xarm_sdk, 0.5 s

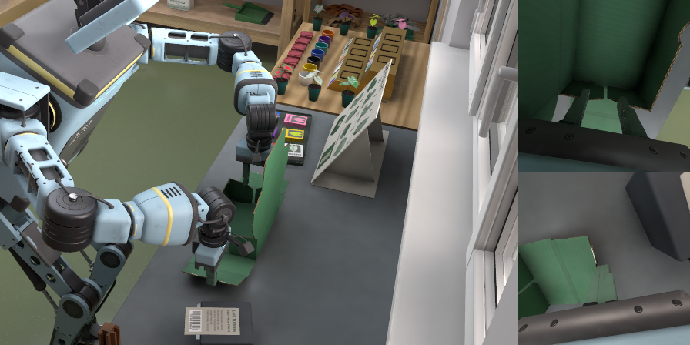R 541 -266 54, 1 1 -100, -1 -100 -1, 0. L 541 109 80, 1 0 -100, -100 4 -1, 46. Base. Camera 862 -1343 1108, -18 81 -55, 96 26 8
right.set_servo_cartesian([541.5, -266.2, 54.2, -179.3, -0.4, -0.9])
right.set_gripper_position(0)
left.set_servo_cartesian([541.5, 109.2, 80.1, -179.3, 0.2, -92.6])
left.set_gripper_position(355)
base.move(0.0, 0.0, 0.0)

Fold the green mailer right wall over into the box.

right.set_servo_cartesian([542.7, -218.1, 90.6, -175.9, -0.4, -1.0])
left.set_servo_cartesian([542.4, 110.1, 69.8, -179.9, 0.1, -92.8])
left.set_gripper_position(363)
base.move(-0.1, 0.0, 0.0)
